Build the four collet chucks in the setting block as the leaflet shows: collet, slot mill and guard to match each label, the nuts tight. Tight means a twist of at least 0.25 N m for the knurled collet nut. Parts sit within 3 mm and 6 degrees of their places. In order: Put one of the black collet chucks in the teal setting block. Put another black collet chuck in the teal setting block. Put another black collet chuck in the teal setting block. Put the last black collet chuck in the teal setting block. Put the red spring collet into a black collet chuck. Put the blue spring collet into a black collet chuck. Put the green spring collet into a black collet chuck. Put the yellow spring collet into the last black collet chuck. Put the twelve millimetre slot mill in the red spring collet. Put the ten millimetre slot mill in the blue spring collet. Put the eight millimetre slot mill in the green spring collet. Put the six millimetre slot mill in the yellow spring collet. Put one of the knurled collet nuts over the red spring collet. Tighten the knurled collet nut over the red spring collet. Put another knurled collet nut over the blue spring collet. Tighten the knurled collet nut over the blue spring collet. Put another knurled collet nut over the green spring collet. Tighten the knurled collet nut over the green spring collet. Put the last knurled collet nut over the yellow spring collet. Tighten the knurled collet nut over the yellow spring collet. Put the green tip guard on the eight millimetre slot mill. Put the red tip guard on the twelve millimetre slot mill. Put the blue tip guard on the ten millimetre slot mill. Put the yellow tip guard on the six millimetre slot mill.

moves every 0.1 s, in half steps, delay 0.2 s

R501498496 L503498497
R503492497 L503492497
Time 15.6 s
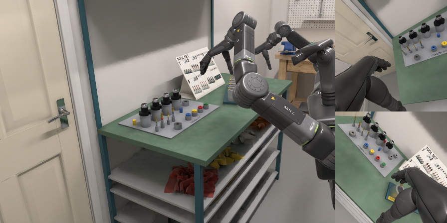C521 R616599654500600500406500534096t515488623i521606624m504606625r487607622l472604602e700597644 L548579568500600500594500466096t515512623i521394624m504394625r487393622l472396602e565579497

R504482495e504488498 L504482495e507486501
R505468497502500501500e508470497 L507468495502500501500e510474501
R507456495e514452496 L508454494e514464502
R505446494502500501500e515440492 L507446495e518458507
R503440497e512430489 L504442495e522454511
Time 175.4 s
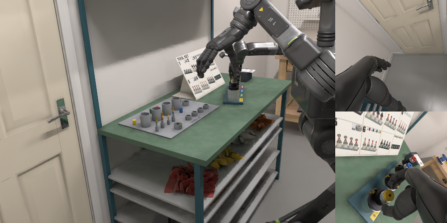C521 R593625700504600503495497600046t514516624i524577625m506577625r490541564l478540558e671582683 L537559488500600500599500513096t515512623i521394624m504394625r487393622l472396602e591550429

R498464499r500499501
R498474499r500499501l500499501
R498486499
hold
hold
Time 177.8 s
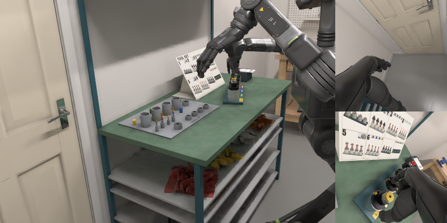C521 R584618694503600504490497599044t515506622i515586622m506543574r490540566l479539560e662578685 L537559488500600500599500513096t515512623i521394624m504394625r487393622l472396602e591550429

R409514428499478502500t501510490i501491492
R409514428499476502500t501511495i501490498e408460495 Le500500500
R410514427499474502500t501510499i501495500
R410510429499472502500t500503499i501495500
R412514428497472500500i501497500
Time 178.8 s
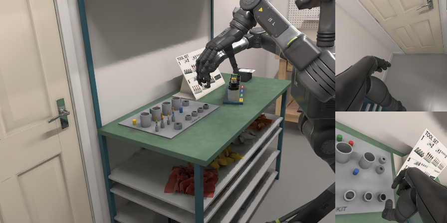C521 R541626660502600503450498587016t517524606i517567608m506543574r490540566l479539560e621564680 L537559488500600500599500513096t515512623i521394624m504394625r487393622l472396602e591550429

R412512431499470502500t499500500i500499500m501500500r499500500l501500500e425498456
R412512428499470502500t500503500i500498500m500500499r500500499l500500499e428504453
R412516431499472502500t500501501i499502501m500500501r500500501l500500501e428504446
R412514431499474502500
R410512429498474503500
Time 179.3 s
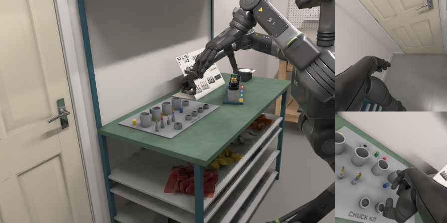C521 R518630642501600502429499571012t517527606i518565607m506543573r490540565l479539559e601563669 L536559488500600500599500513096t515512623i521394624m504394625r487393622l472396602e591549429

R412510431498476503500
R414512432499478502500
R414512432499480502500
R423514439499486502500
R441516452499490502500
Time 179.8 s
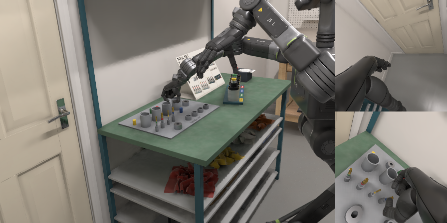C521 R494634622501600500415500553012t517528607i517567608m506543574r490540566l478539560e581567649 L536559488500600500599500513096t515512623i521394624m504394625r487393622l472396602e591550430

R462516471
R484516491
R497510500
hold
hold
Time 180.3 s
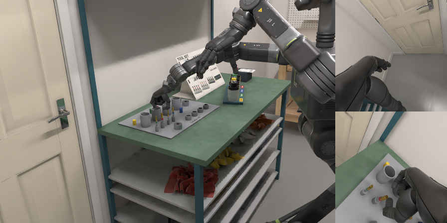C521 R484638615501600500413500549012t517528607i517567608m506543574r490540566l478539560e575572639 L536559488500600500599500513096t515512623i521394624m504394625r487393622l472396602e591550430

R503498502
hold
R503500502
R503510502
R502522504
R502530504
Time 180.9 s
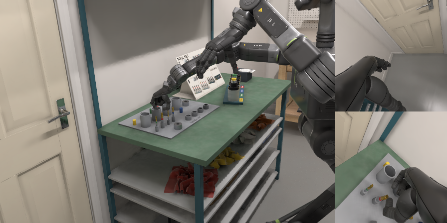C521 R485639615500600500413500549012t517528607i517567608m506543574r490540566l478539560e575572639 L536559488500600500599500513096t515512623i521394624m504394625r487393622l472396602e591550430

R502532501
R502526501
R502518501
hold
hold
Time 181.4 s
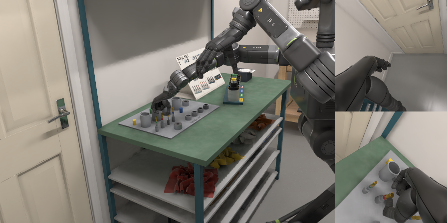C521 R484646615500600500413500550012t517528607i517567608m506543574r490540566l478539560e575576638 L536559488500600500599500513096t515512623i521394624m504394625r487393622l472396602e591550430

hold
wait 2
R505498504
R506496505
hold
hold
